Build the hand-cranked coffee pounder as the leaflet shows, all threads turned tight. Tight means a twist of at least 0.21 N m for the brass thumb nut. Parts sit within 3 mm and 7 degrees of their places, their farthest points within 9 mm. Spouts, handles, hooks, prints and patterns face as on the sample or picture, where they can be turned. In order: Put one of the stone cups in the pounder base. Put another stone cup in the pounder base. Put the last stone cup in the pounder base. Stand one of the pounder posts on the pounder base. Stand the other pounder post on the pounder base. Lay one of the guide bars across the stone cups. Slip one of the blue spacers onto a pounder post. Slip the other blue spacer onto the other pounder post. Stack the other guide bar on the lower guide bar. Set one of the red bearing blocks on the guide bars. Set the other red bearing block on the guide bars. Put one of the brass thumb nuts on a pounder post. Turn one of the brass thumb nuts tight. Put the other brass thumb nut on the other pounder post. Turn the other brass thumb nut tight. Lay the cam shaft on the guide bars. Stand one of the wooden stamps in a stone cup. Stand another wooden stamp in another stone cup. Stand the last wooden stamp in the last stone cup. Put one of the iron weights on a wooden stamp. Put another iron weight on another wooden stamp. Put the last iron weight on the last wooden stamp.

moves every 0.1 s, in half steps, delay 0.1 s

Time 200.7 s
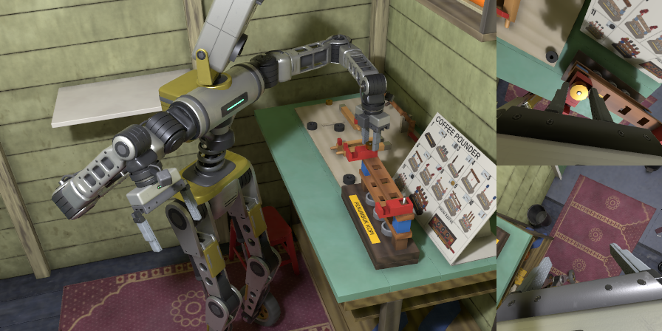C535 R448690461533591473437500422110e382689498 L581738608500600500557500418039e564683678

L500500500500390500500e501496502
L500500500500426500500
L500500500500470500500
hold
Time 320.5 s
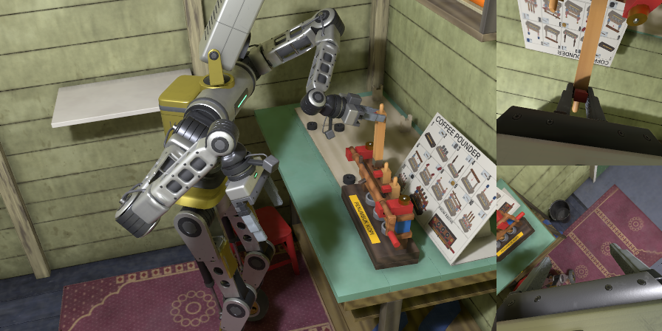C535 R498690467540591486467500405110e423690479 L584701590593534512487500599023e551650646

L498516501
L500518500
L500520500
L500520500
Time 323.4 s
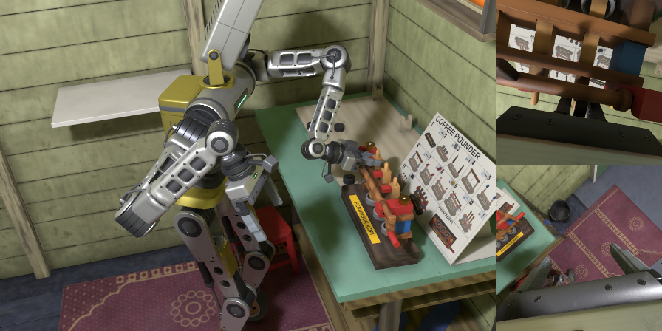C535 R498690467540591486467500405110e423690479 L584741591593534512487499599023e556674633

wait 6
L500500500500500500510
hold
hold
hold
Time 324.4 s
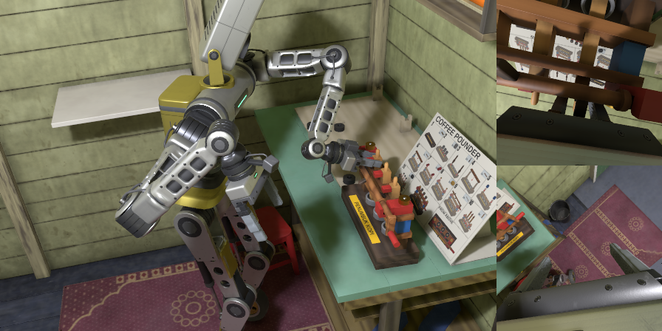C535 R498690467540591486467500405110e423690479 L584741591593534512487499599033e556674633

L500498500
L500488500
L502474499
L502454499498500501500
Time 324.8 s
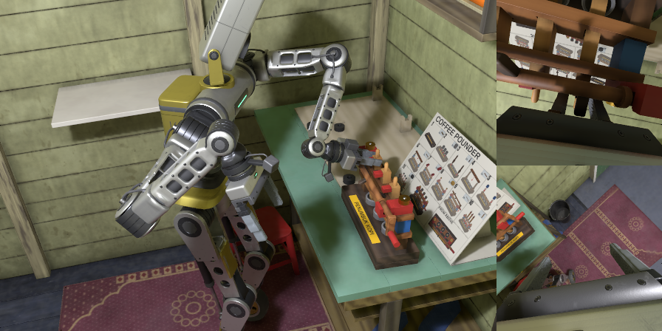C535 R498690467540591486467500405110e423690479 L584739591593534512487499599033e556674633

L500440503498498504500
L501438512496494508500
L505448519492488516529
L506466531486480528500
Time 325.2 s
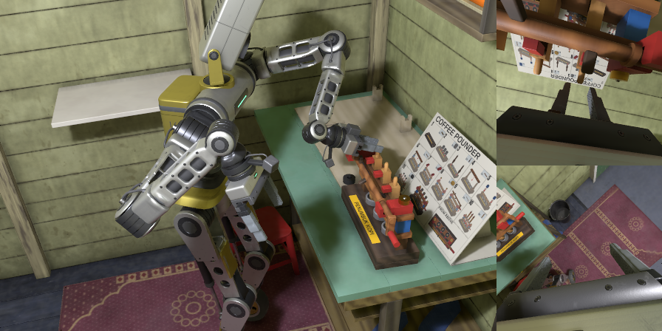C535 R498690467540591486467500405110e423690479 L584728592592537513485501599033e555665639

L506484544481474537500
L504494555479470541500
L502498562479466544500
L501500567477462543500
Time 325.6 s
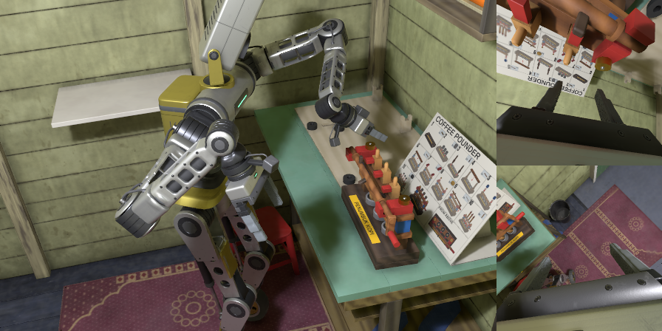C535 R498690467540591486468500405110e423690479 L585723603572566524463507592062e556661654

L499500574478462540500
L497500581478460540500
L493500589478456537500
L492502597480454533500
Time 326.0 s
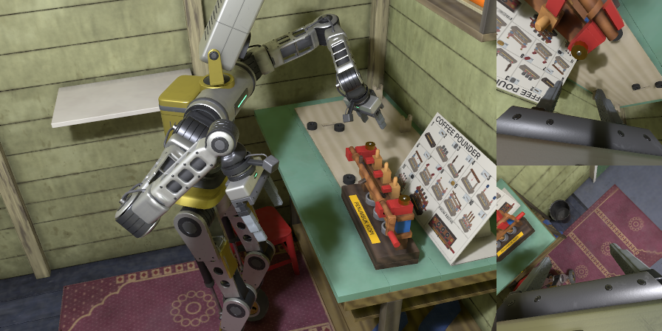C535 R498690467540591486468500405110e423690479 L585723617543586527438507578062e554663673

L489504607480454530500
L488504615482454526500
L487502621484454522500
L486502622488454517500
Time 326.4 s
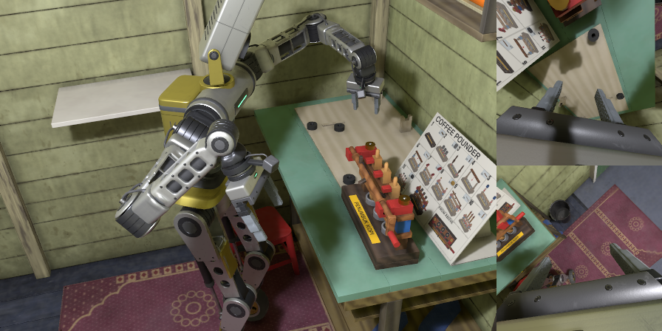C535 R498690467540591486468500405110e423690479 L583723640513597523414499551062e546669694

L486508622491456515500
L486522619493460510500
L487536614496464505500
L487554608500466503500
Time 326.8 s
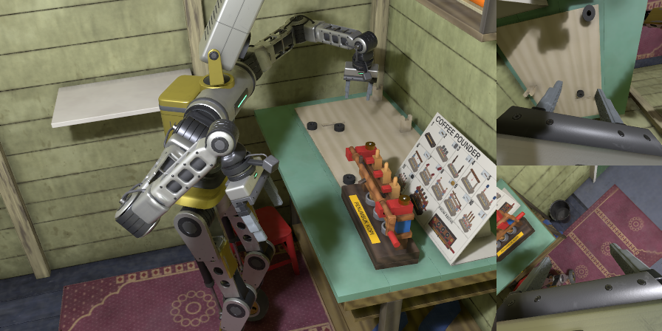C535 R498690467540591486468500405110e423690479 L580727671494599514402492517062e533675711

L488568603500470500500
L490576601502472499500
L490578601503474498500
L490578601504474495500
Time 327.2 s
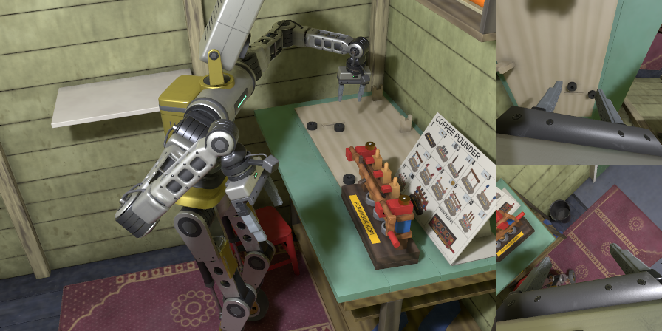C535 R498690467540591486468500405110e423690479 L577740691491599513400491497062e520682720

L489578600505474494500
L490578596505478494500
L493574589507480492500
L494568568505484494500
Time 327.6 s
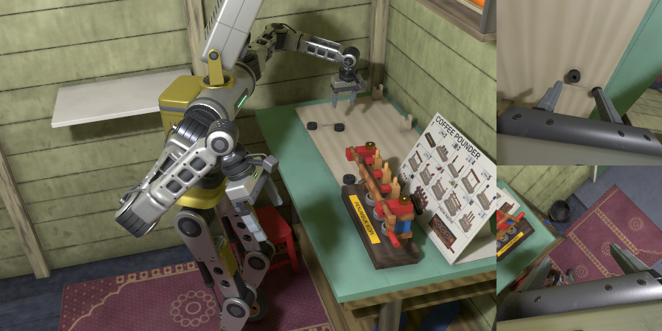C535 R498690467540591486468500405110e423690479 L575759715492599514403496476062e512685724

L497560545504490495500
L500548523
L499536508502498499500
L501524502
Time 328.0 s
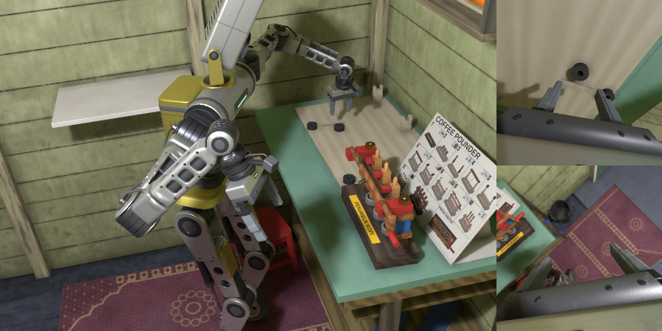C535 R498690467540591486467500405110e423690479 L574772724494599516405500469062e513686723

L502516499
hold
hold
L500500500
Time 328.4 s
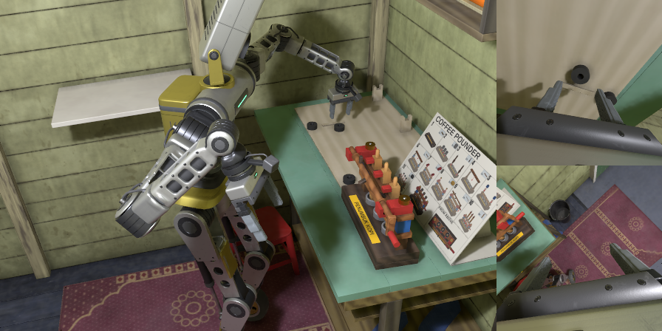C535 R498690467540591486467500405110e423690479 L574775724494598517405500469062e514687723

L500508500
L499516498
L499526498499500498500
L499534498
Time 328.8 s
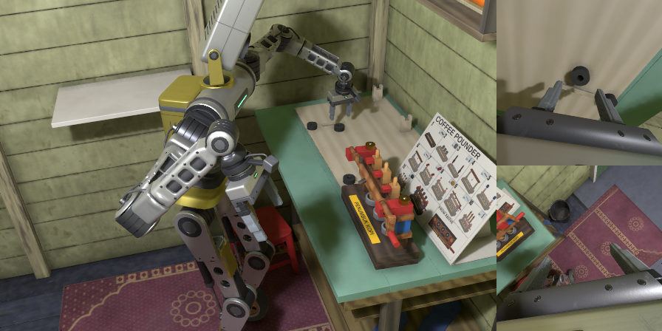C535 R498690467540591486467500405110e423690479 L574776724494598517405500469062e515687722

L500540500
L500540500
L500534500
L500528500
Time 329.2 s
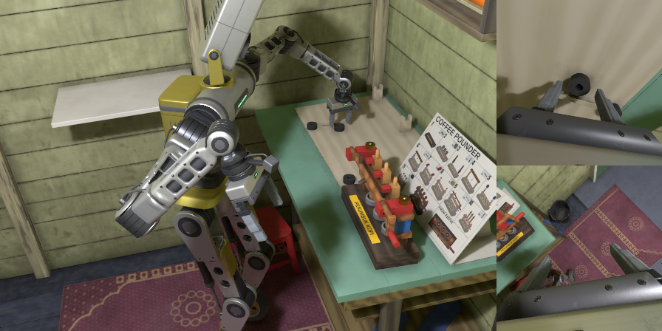C535 R498690467540591486467500405110e423690479 L574785724495599516405500469062e519688721

L499520498
L500510500
L500504500
hold
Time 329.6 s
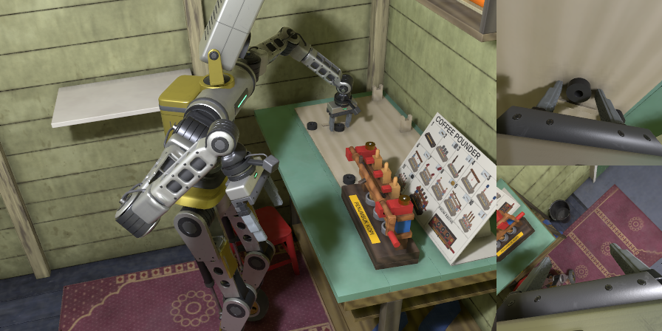C535 R498690467540591486467500405110e423690479 L574789724495599516405500469062e521689719

hold
L500500500500502500460
L500500500500502500460
L500500500500500500460
L500500500500498500490
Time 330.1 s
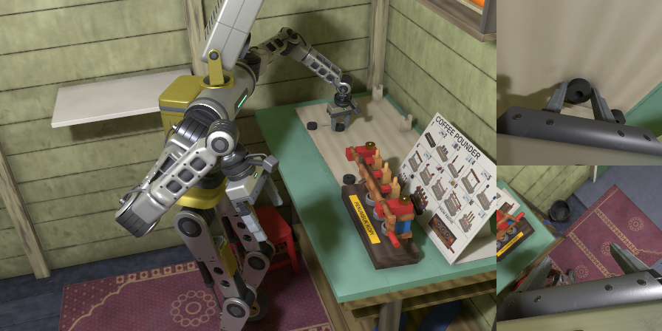C535 R498690467540591486467500405110e423690479 L574789724495599516405500470042e521689719

L500500500500500500490
L500500500500500500490
hold
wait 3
L502488499
